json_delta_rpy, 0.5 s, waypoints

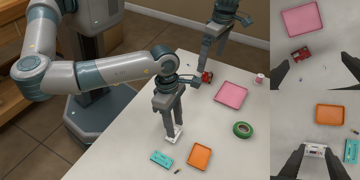R 703 -221 46, 26 4 -97, 18 -98 0, 50. L 647 64 137, 0 0 -100, 0 -100 0, 128. Camera 919 -642 665, -49 52 -70, 73 69 0

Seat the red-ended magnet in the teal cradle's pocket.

{"right": {"position": {"x": 0.4, "y": -0.5, "z": -22.5}, "rotation": {"roll": 0.4, "pitch": 0.3, "yaw": 0.0}, "grip": 0.27}, "left": {"position": {"x": 0.0, "y": -0.2, "z": 0.1}}}
